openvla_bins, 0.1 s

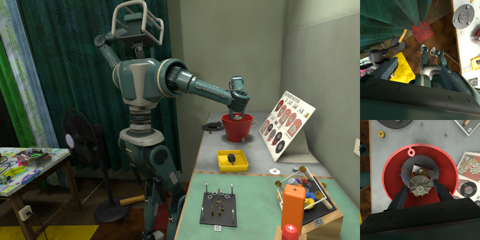R 344 -23 1274, 8 95 31, 95 -17 27, 66. L -222 -422 1435, 8 95 30, 69 17 -70, 110. Base. Camera 541, -8 -95 -30

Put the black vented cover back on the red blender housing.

125 118 129 128 128 128 154 128 128 128 128 128 128 255 128 128 128
